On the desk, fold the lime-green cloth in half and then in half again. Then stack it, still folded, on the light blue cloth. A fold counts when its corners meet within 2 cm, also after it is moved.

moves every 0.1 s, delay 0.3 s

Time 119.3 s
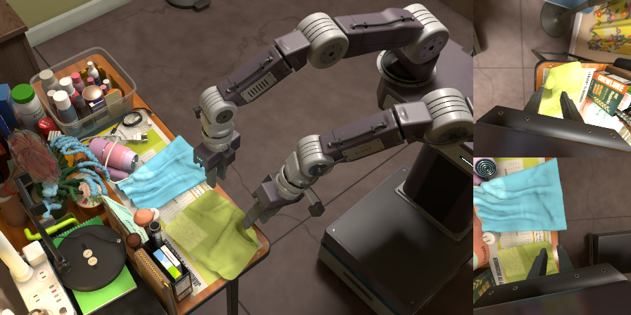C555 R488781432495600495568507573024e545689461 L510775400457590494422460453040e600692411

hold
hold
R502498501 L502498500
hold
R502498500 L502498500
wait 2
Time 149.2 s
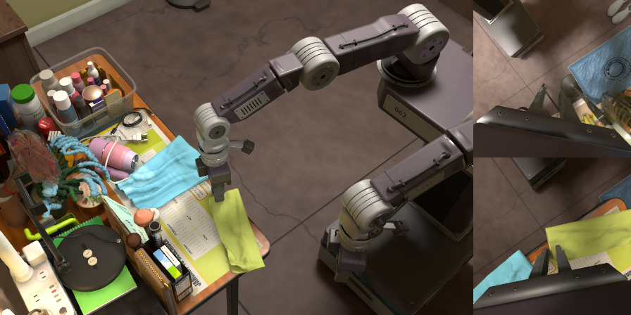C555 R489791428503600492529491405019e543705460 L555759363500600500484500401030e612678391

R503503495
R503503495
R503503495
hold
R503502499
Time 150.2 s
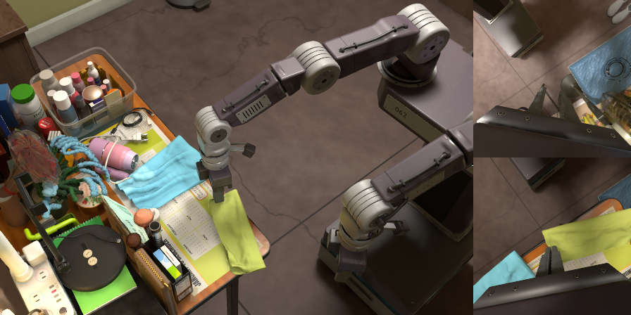C555 R489791426502600492529492405002e543707458 L555759363500600500484500401030e611678391

hold
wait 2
R501498501500500500516
R500492504
R499486507
R500483509
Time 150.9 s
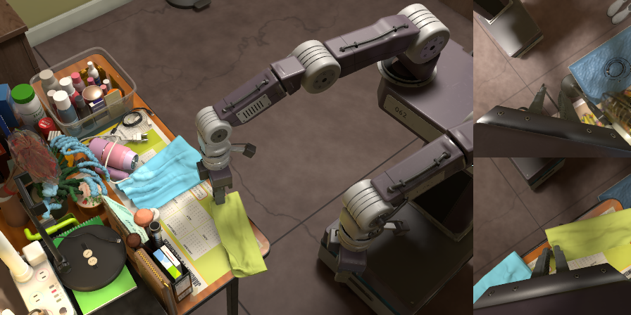C555 R489791426502600492529492405014e543706458 L555759363500600500484500401030e611678391

R500486507
R501493504
hold
hold
hold
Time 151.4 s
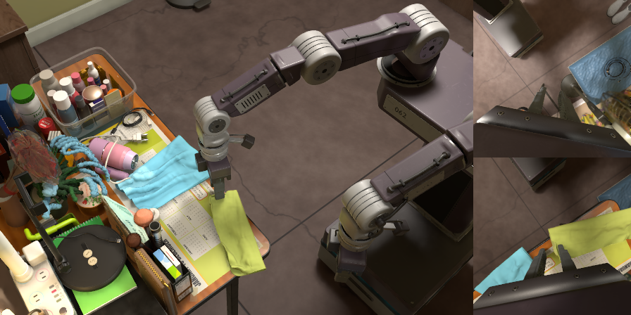C555 R488786429502600492529491405030e543700460 L555759363500600500484500401030e612678391

R502503497500500500497
R503507494
R504510494499500500500
R504511495
R503509498
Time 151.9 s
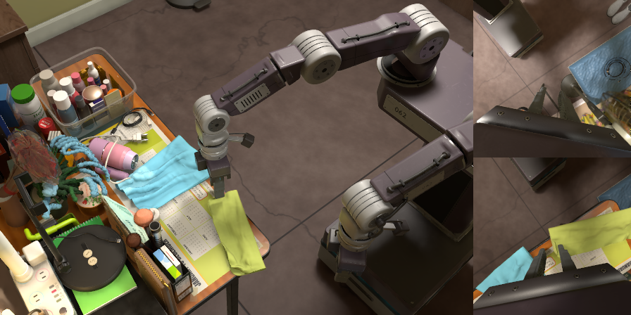C555 R489787428503600492529491405030e543702459 L555759363500600500484500401030e612678391

R501505499
R501503500500500500490
R502501500500500500486
R502500499499500500500
R502500498498500500495
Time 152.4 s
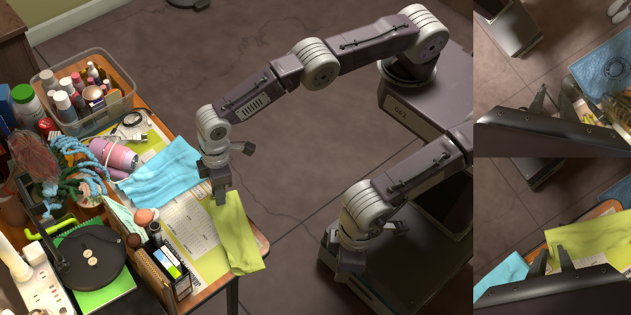C555 R489792426503600491529491405020e543705459 L555759363500600500484500401030e612678391

R502500497498500499500
R503501497498500499495
R503501497498500499500
R503501497498500499500
R502501497497500499500
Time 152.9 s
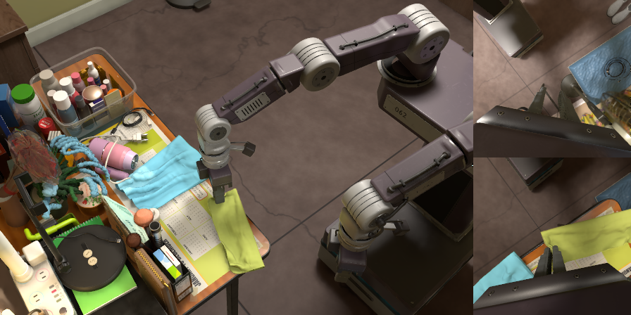C555 R490792425503599489529488405003e543706459 L555759363500600500484500401030e611678391

R502501497
hold
hold
hold
R503497499
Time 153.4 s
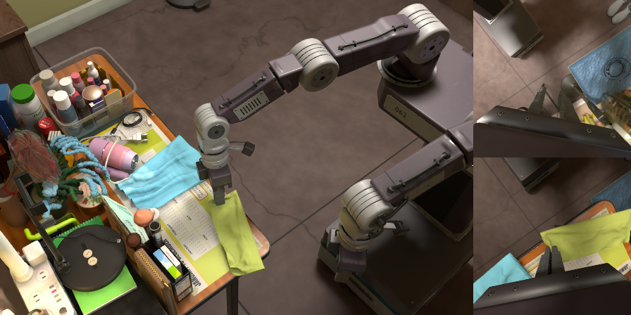C555 R490792424505599485528484405003e542706460 L555759363500600500484500401030e611678391

R503491498500499501500
R503480496
R504472495501500502500
R504467494502500502500
R504466493502500502500
R504467493502500501500
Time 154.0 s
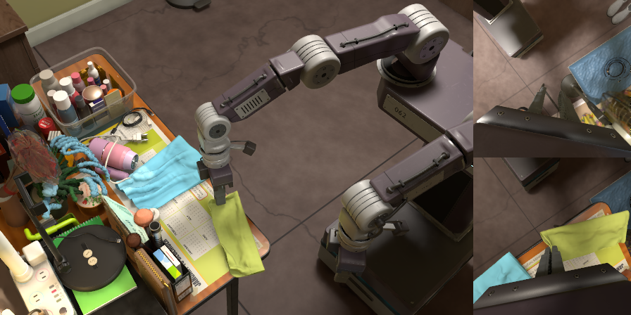C555 R490786422503599485529485406003e544699459 L555759363500600500484500401030e612678391

R504470494502500501500
R504477495
R503484497501500501500
R502492499
hold
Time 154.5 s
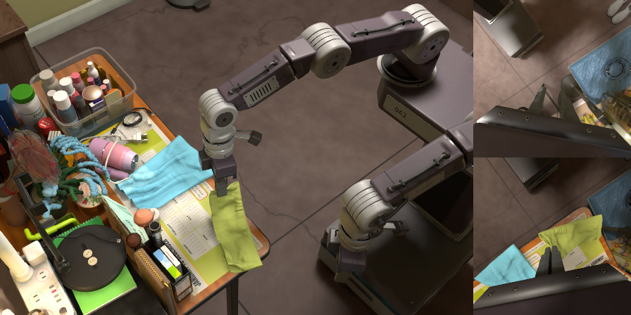C555 R492770418500599489529489405003e547691457 L555759363500600500484500401030e611678391

hold
hold
hold
hold
R502499501
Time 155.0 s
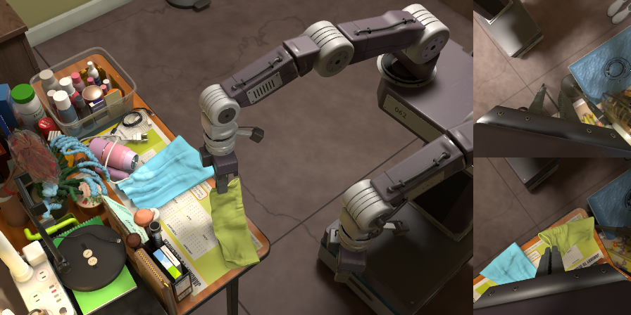C555 R492768418500599489529490405003e547691456 L555759363500600500484500401030e612678391

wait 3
R503499494500500501500
R506499487501500502500
R509499477501500504500
R511500469502500506500
R513502463503500508500
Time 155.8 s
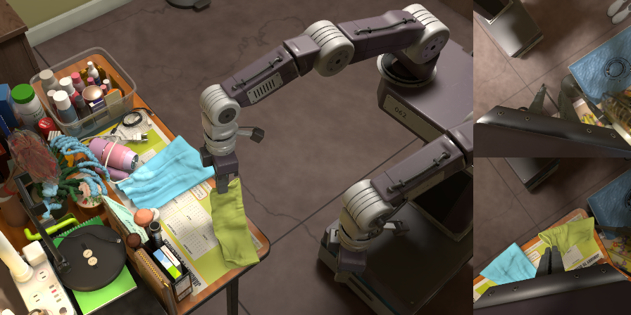C555 R492768417500599489529490405003e548690456 L555759363500600500484500401030e612678391

R513506461503500509500
R512512463503500510500
R511517466502500512500
R510522470502500512500
R508525475502499511500
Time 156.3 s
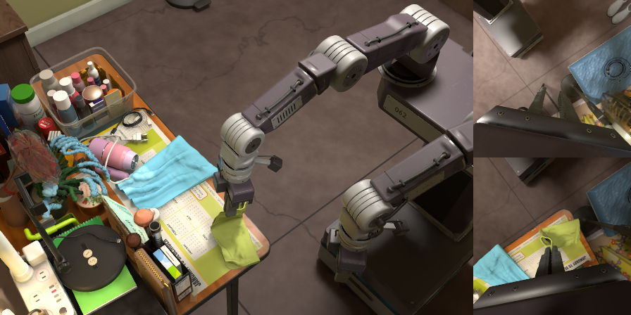C555 R497769401489599494530497405003e554693446 L555759363500600500484500401030e611678391

R506525482502499509500
R505522487501499507500
R504515493500500504500 L501499501
R502509497500500502500
R501504500
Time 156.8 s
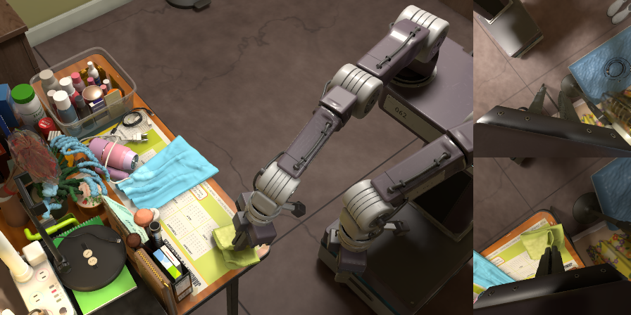C555 R501781386470595498530507405003e562701435 L555759363500600500484500401030e612678391

R501501501
hold
hold
hold
hold
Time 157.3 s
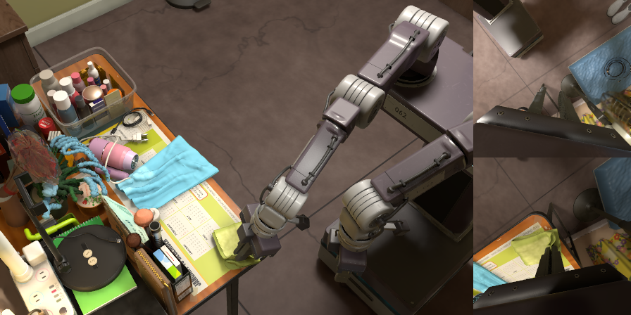C555 R502786384467594498530509405003e563706434 L555759363500600500484500401030e612678391

hold
R501498502
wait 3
R501499502500500501513
hold
hold
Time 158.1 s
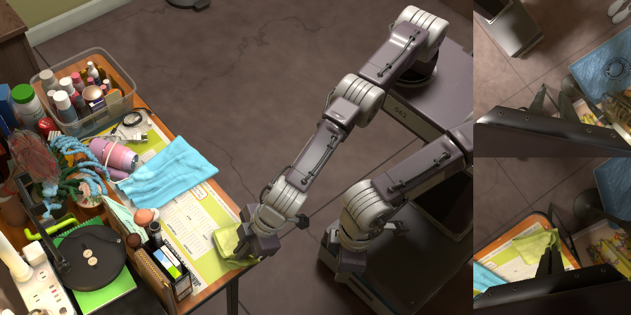C555 R502786384467594498530509405003e563705434 L555759363500600500484500401030e612678391

hold
hold
hold
R502496500500500500507
R502492499
R501487501499500499503
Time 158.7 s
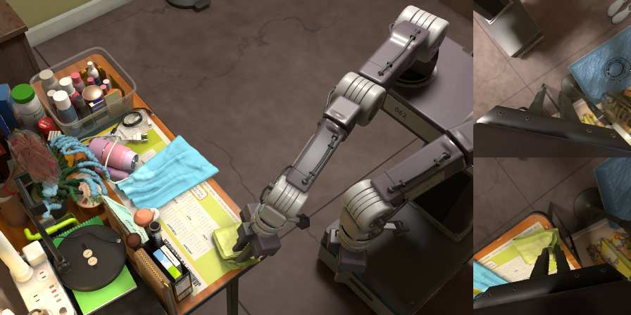C555 R502786384466594498530509405016e563704434 L555759363500600500484500401030e612678391

R499483507498500497500
R495484518496500494500
R491490531495500489500
R487496540495500486504
R486500543495500485500
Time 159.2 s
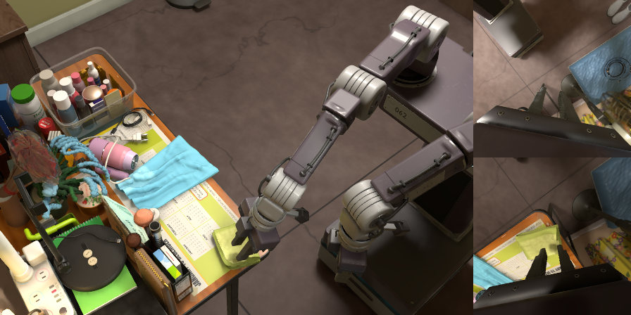C555 R501780387470595495530505405026e562697437 L555759363500600500484500401030e612678391

R488501538495499486500
R492500528496499490500
R496499516498500494500
R500499507
hold
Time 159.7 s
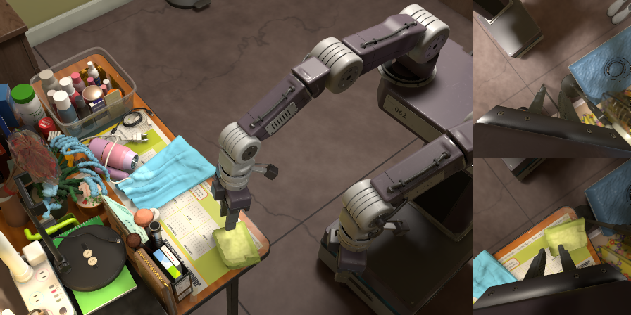C555 R494779405493599486530489405030e550695450 L555759363500600500484500401030e612678391

hold
hold
hold
hold
R501499500
hold
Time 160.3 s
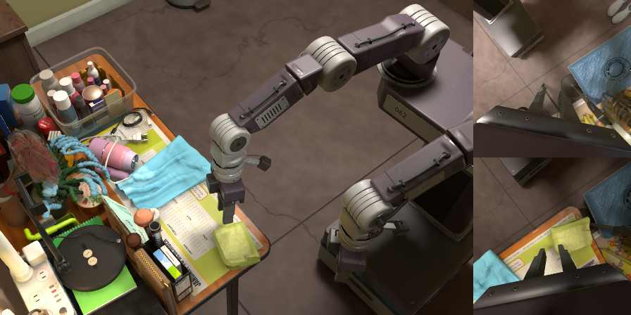C555 R494779407495599486530488405030e549696451 L555759363500600500484500401030e612678391

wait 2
R504502497
R507506494500500499500
R507514493
R505520495500500499500
R503520498
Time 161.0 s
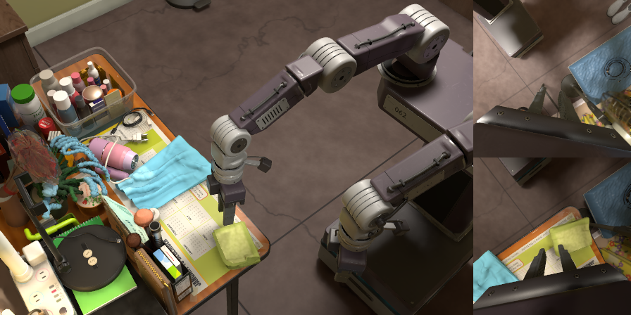C555 R495780406495599486530488405030e549697451 L555759363500600500484500401030e612678391

R502517500
R502512500
R502507500500500500490
R501502500
R501501501500500500480
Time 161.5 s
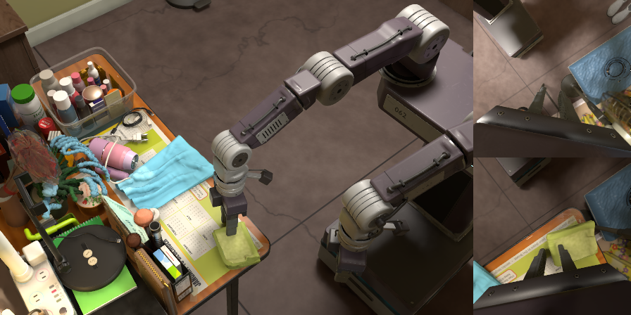C555 R496790404497599486529488405030e549706449 L555759363500600500484500401030e612678391

R502501499
R503502498500500500495
R503502497500500500495
R503503496
R504503495
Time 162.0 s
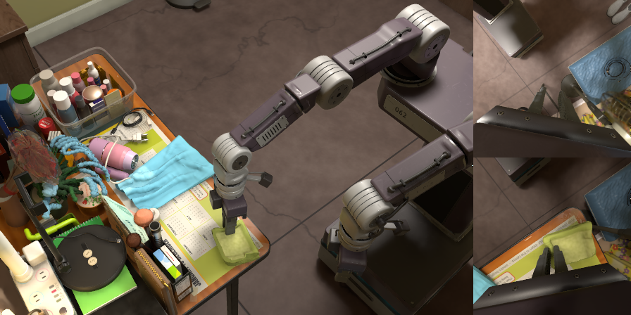C555 R496791403497599486529488405006e549708449 L555759363500600500484500401030e611678391

R504503496
R503503498501500500490
R502502499
R502497499500500500500
R502492499
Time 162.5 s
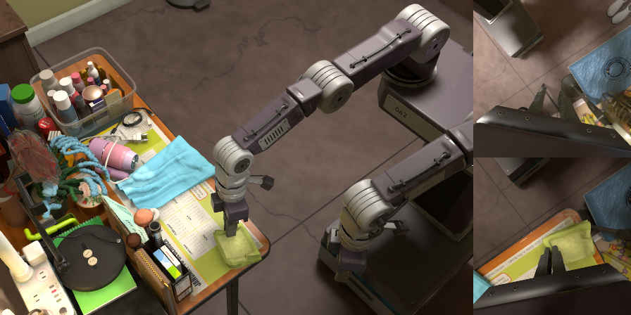C555 R497791401497599486529488405006e549710448 L555759363500600500484500401030e611678391

R503487498
R503485498
R502488500
R502495501
hold
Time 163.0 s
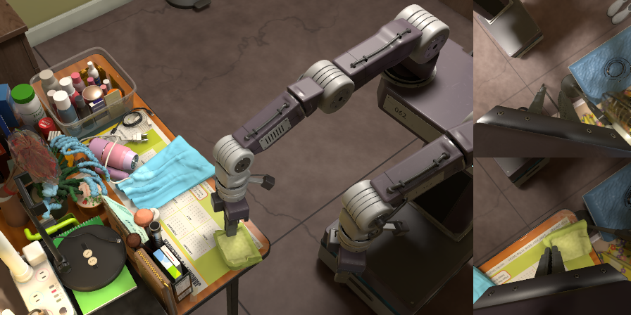C555 R497787400497599487529488405004e550708447 L555759363500600500484500401030e612678391

hold
hold
R501492503501499501500
R500484507502498502500
R498473511503498502500
R496465516504497503500
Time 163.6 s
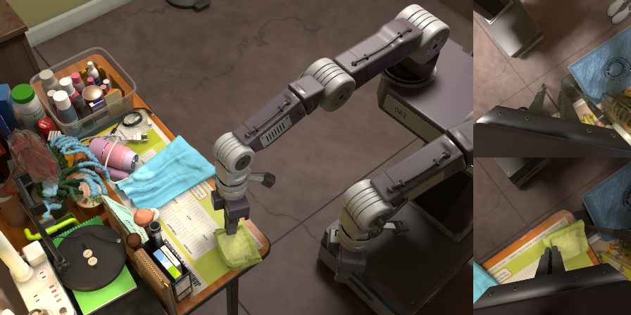C555 R497786400497599487530488405004e550707447 L555759363500600500484500401030e612678391

R493462522506495504500
R489463528508494505500
R483468534509494505500
R478474539509493506500
R475480543510492507500
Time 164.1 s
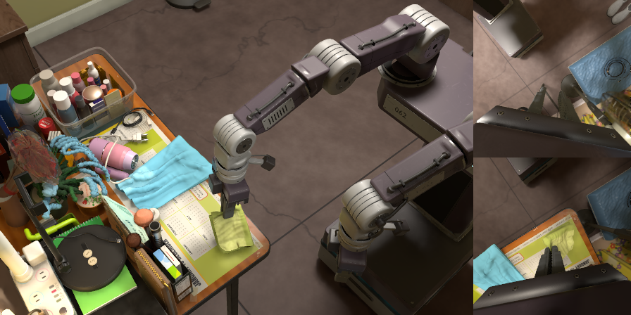C555 R494770408492599493536497407004e551692450 L555759363500600500484500401030e612678391

R473484544510493508500
R471490544510494508500
R469495544510494508500
R468498544510494508500
R467499544510494508500
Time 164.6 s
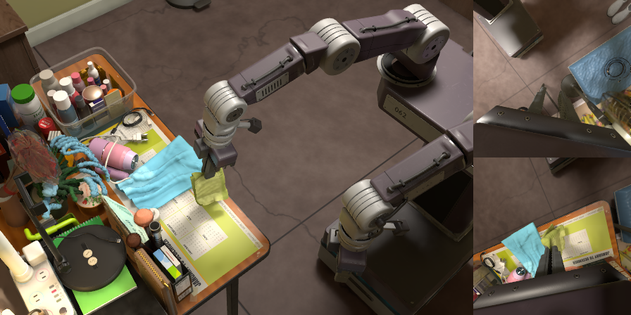C555 R482759426482598506546514412004e549687455 L555759363500600500484500401030e612678391

R468499544510495508500
R468499543509495509500
R469499542509495509500
R471499539509495508500
R478499529507496506500
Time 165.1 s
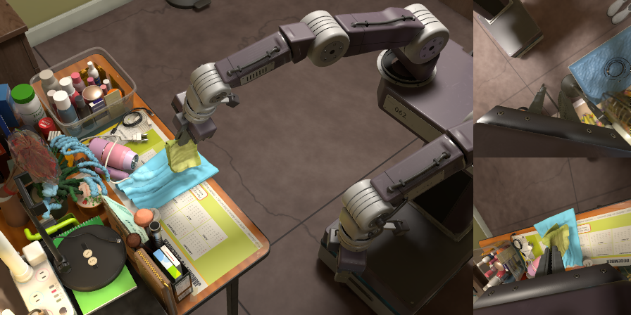C555 R465758450468593520551534421004e545689462 L555759363500600500484500401030e612678391

R486499518504497504500
R494499509502499502500
hold
R501498500501500501500
hold
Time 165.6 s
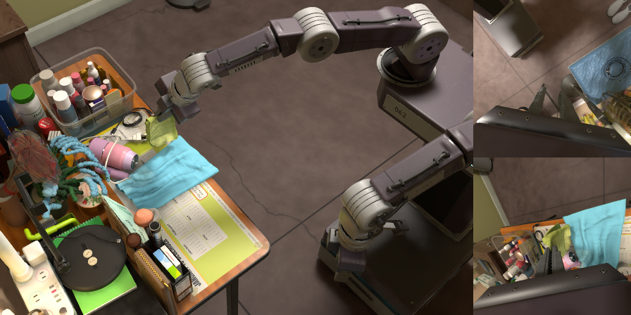C555 R451758467457586528552549430004e541692468 L555759363500600500484500401030e612678391

hold
R502499500
hold
R501502501502500502500
R500505502505500503500
R498510503510501506500
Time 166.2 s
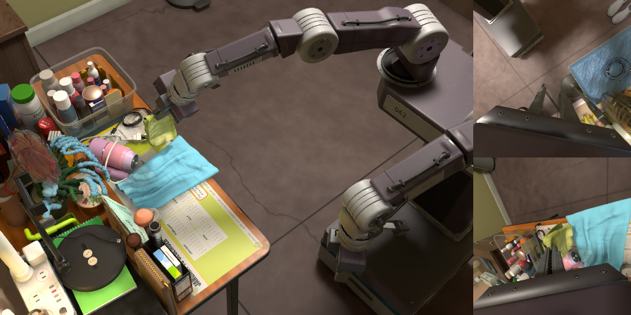C555 R451758468456585529552550431004e541692468 L555759363500600500484500401030e612678391

R497514503513501508500
R500515498513501507500
R506513491510501505500
R513511484506502503500
R518509479503502501500
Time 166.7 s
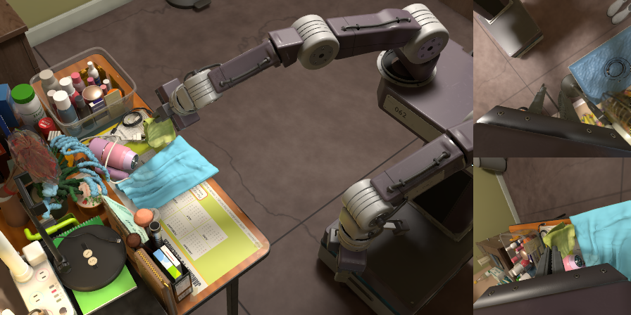C555 R450763469451578539547562437004e542695465 L555759363500600500484500401030e612678391

R521508475501501498500
R522509473499501497500
R522511472497501496500
R522514473495501496500
R520516474495500496500
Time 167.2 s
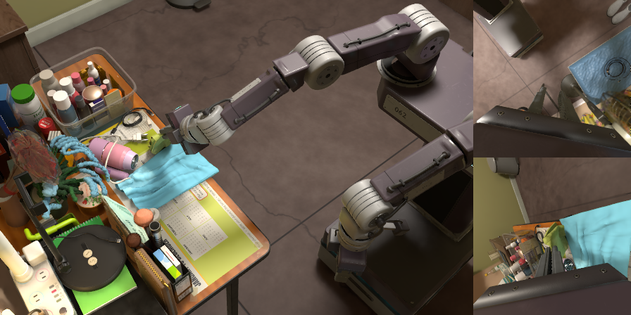C555 R457770458449572547544569442004e545702455 L555759363500600500484500401030e612678391

R519518476494500496500
R516520480494500496500
R514520485494499496500
R509515490495499497500
R505508494
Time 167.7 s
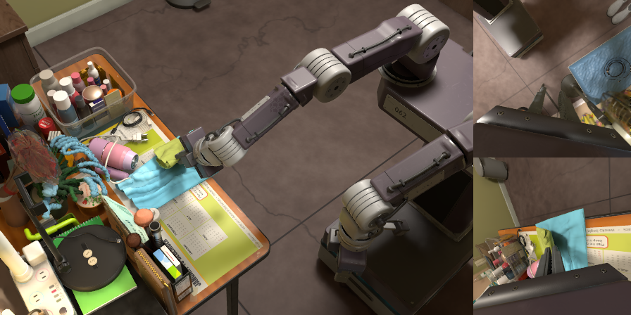C555 R466778445455579541547560436004e548706450 L555759363500600500484500401030e612678391

R503504497498500500500
hold
hold
hold
hold
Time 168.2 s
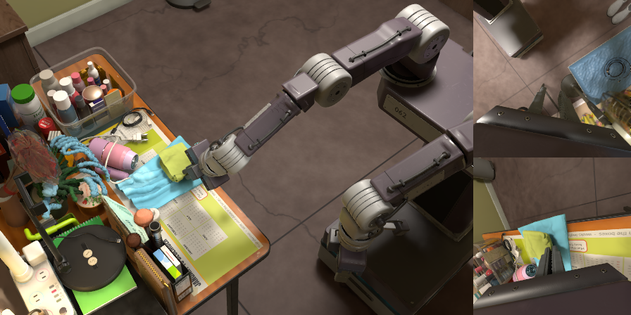C555 R469785440458583537550555433004e548706449 L555759363500600500484500401030e612678391

R502499501502499502500
R502499501505499504500
R502498500508499507500
R502498500510498509500
R502499500511498510500
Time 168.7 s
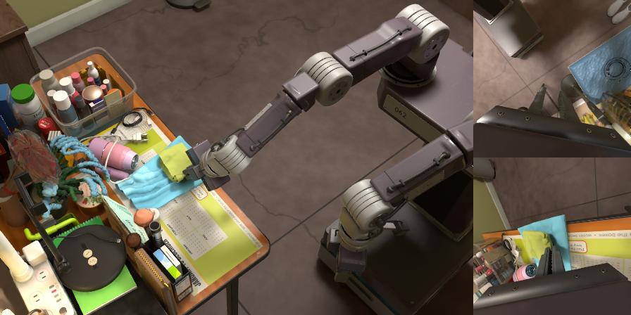C555 R469785441456581538549557434004e548706449 L555759363500600500484500401030e612678391

R502499499511498511500
R502498500511498511500
R502498500511498511500
R502498499509499509500
R502498500507499507500
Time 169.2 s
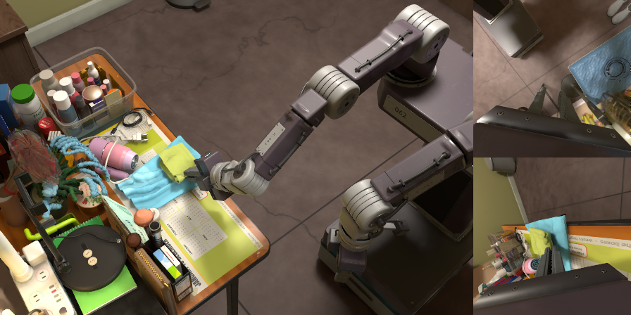C555 R470785440441563550539577449004e553712443 L555759363500600500484500401030e612678391

R502498500
hold
hold
hold
hold
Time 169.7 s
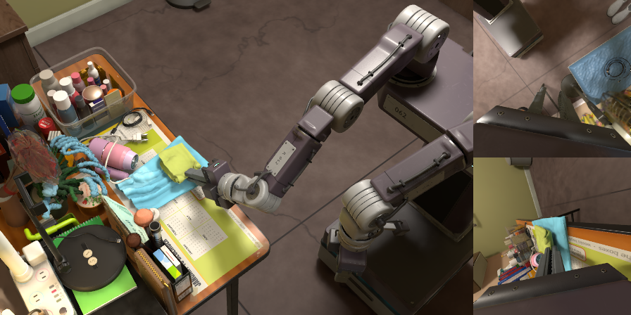C555 R470784440435552555532585457004e556718441 L555759363500600500484500401030e612678391

R501498501500500500512
hold
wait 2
R503498500500500501503
R505495498
R508491495500500499503
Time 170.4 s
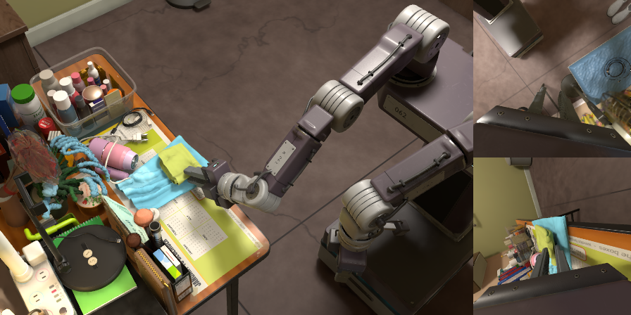C555 R470784440435552555532585457016e555718441 L555759363500600500484500401030e612678391

R511486493498500497500
R511484494495501495500
R507482498492502492500
R503483502490503489505
R500484504488503488500
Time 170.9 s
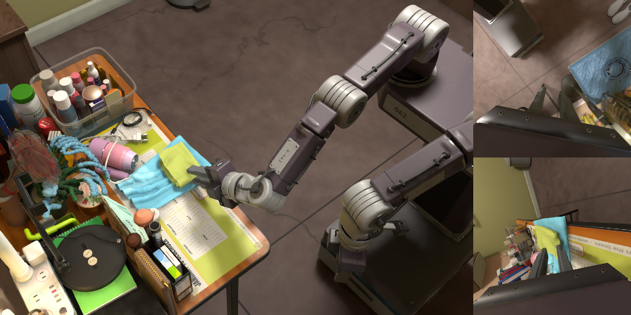C555 R474779437437556553534582455022e556709439 L555759363500600500484500401030e612678391

R500485505488503487500
R500484505487503486500
R500484504487502487503
R500484504488502488500
R500486503490502490500
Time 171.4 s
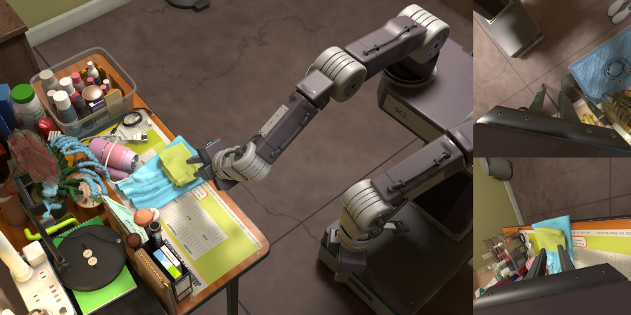C555 R474772438452576544546565440027e553697445 L555759363500600500484500401030e612678391

R501490502493502492500
R501494502496501495500
hold
hold
hold
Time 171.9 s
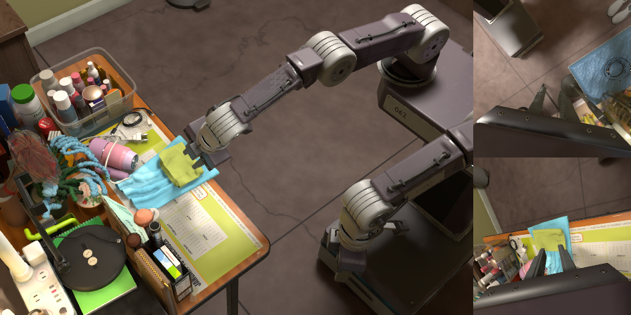C555 R473766439468590530554543428030e549694452 L555759363500600500484500401030e612678391

R502504500497500499500
R501510499493500498500
R500517499490499496500
R499521498487499495500
R499523498485499495500
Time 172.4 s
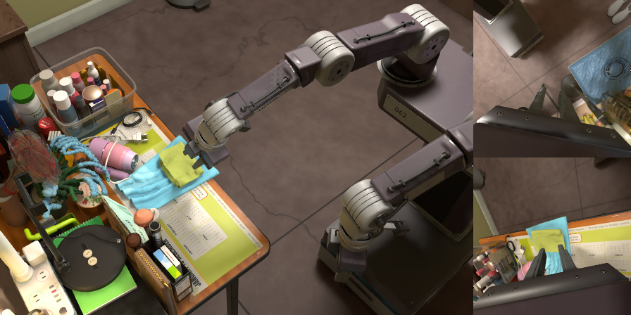C555 R473768439471592526555538426030e547694454 L555759363500600500484500401030e612678391

R499523498484499495497
R499523498485499494497
R499522498486499494500
R500519498488499496500
R500515498492500498500
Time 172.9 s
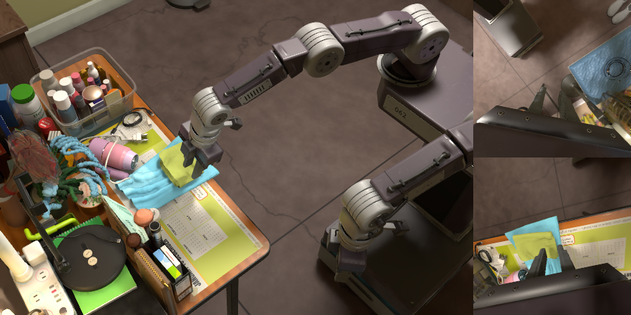C555 R472780438480598501559513420027e543697462 L555759363500600500484500401030e612678391

R501510499496500499500
R501506500499500500494
R501503500
R501501500500500500493
hold
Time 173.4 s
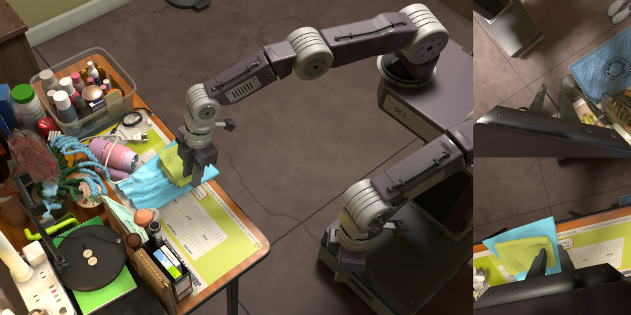C555 R472788437485598489560500420021e540703466 L555759363500600500484500401030e612678391

R502499502500500500495
hold
R501498501500500501492
R501499501
R501499501500500500500
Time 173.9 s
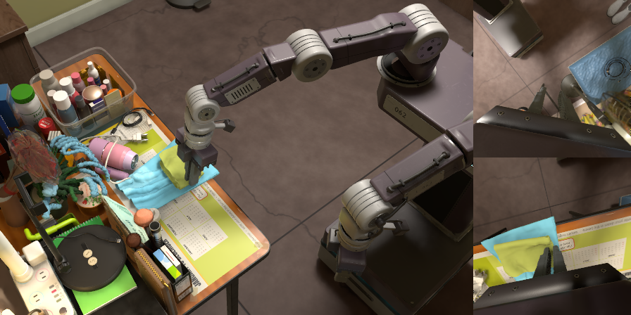C555 R471789438485598489560500420008e540705466 L555759363500600500484500401030e612678391

R501498501
R501498501
R501499501
hold
hold
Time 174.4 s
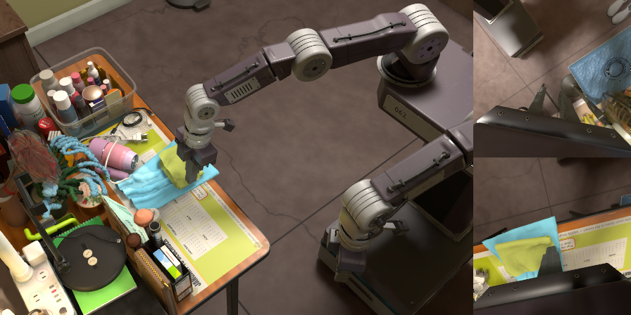C555 R471789438485598489560500420000e540705466 L555759363500600500484500401030e612678391

hold
hold
hold
R502498500
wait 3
R502496500500500500510
